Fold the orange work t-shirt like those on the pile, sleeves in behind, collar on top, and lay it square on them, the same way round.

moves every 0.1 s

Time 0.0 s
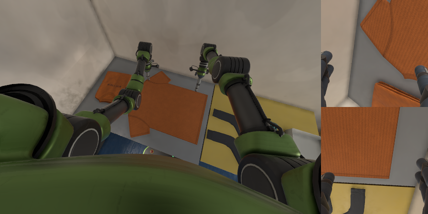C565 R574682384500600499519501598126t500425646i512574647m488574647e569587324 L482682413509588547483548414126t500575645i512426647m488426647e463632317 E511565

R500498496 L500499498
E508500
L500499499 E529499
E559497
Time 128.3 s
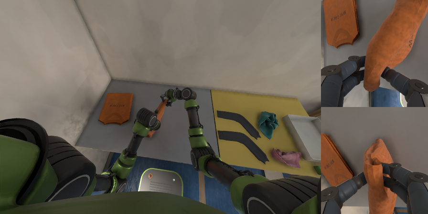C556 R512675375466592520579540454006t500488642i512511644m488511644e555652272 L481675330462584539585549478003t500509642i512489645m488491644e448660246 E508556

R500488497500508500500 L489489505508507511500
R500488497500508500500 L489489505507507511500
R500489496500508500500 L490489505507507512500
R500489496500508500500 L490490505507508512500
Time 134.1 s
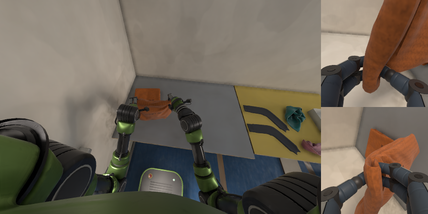C556 R519646356475567570533574441005t500488642i512511644m488510643e562660232 L464646355488539591509592462002t500509642i512489645m488491644e450660246 E508556

B483542500
B487534500
B491525500
B494516501
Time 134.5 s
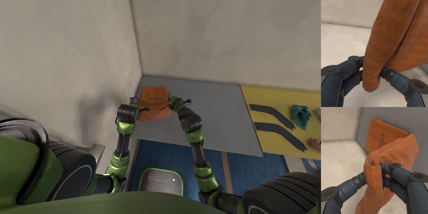C556 R519646356475567570533574441005t500488642i512511644m488510643e562660232 L464646355488539591509592462002t500509642i512489645m488491644e450660246 E508556

B497507500
hold
hold
hold
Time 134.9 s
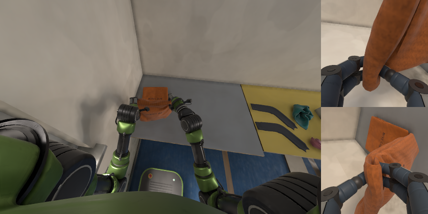C556 R519646355475567570533574441005t500488642i512511644m488510643e560660232 L464646355488539591509592462002t500509642i512489645m488491644e448660245 E508556

hold
hold
hold
hold
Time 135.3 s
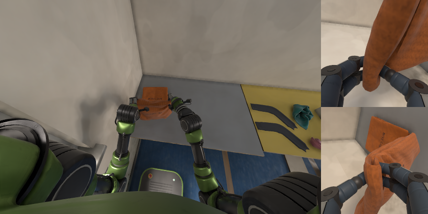C556 R518646355475567570533574441005t500488642i512511644m488510643e561660232 L464646355488539591509592462002t500509642i512489645m488491644e449660245 E508556

hold
hold
hold
hold
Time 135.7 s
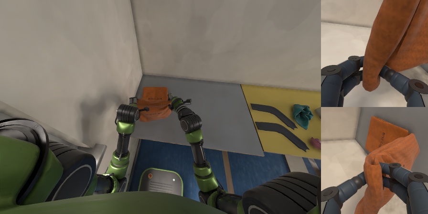C556 R518646355475567570533574441005t500488642i512511644m488510643e560660232 L463646355488539591509592462002t500509642i512489645m488491644e448660245 E508556

hold
hold
hold
hold
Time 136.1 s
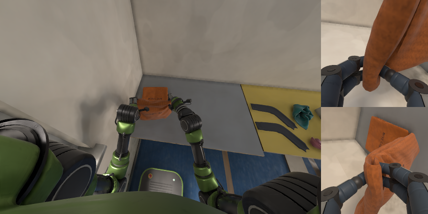C556 R518646355475567570533574441005t500488642i512511644m488510643e561660232 L464646355488539591509592462002t500509642i512489645m488491644e449660245 E508556

hold
hold
hold
hold
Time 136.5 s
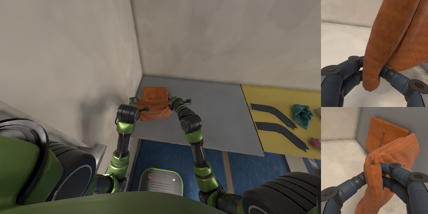C556 R518646355475567570533574441005t500488642i512511644m488510643e560660232 L463646355488539591509592462002t500509642i512489645m488491644e448660245 E508556

hold
hold
hold
hold
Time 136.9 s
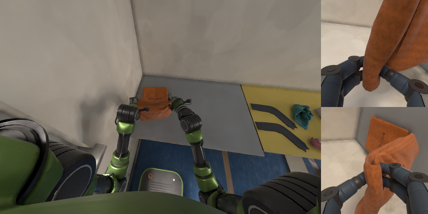C556 R518646355475567570533574441005t500488642i512511644m488510643e560660232 L464646355488539591509592462002t500509642i512489645m488491644e449660245 E508556

hold
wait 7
R500501499 L500501499
R500502500 L500503500
R500506502499500500500 L499506502499500500500
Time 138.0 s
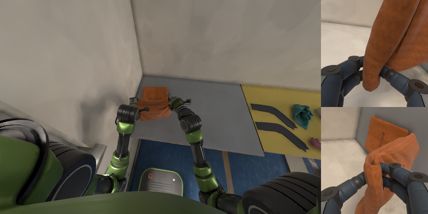C556 R518647356475567570533574441005t500488642i512511644m488510643e561660232 L464646355488539591509592462002t500509642i512489645m488491644e448660245 E508556

R500509503498500500500 L499509503
R499513506497500501500 L499513506498500501500
R499516508497500501500 L499517507497500501500
R499519510496500501500 L498519510497500501500
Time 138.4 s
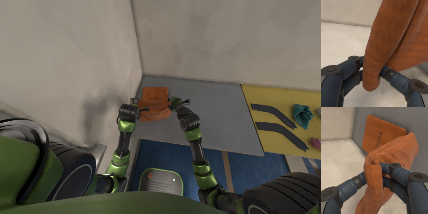C556 R518652358474569567533572438005t500488642i512511644m488510643e560660233 L463652358488542590509591459002t500509642i512489645m488491644e449660245 E508556

R500522511495500500500 L498522511497501501500
R500523512495500500500 L498523512496501501500
R500523512495500501500 L499524512496500501500
R499523512496500501500 L499523513496500500500
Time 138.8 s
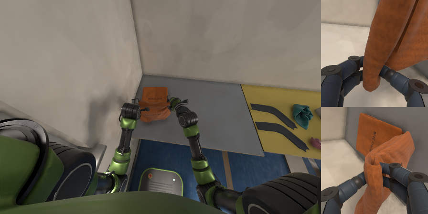C556 R518661363473574562532568434005t500488642i512511644m488510643e559660237 L463661362488546588507589455002t500509642i512489645m488491644e449660247 E508556

R499522513496500501500 L498523513497500500500
R499523514495500500500 L498523514497500501500
R500523514495500501500 L499523514496500501500
R500523515495500501500 L499523515496501501500
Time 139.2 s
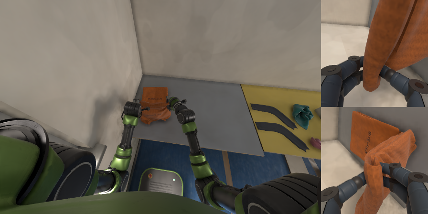C556 R517670368473577557532564430005t500488642i512511644m488510644e558660242 L462670368487550586507587451002t500509642i512489645m488491644e450660251 E508556

R500523515495501501500 L499523515496501501500
R499522516495501500500 L499523515496500501500
R499522516495500500500i500482492 L499522516497500501500
R500522517495500501500 L499522517497500501500
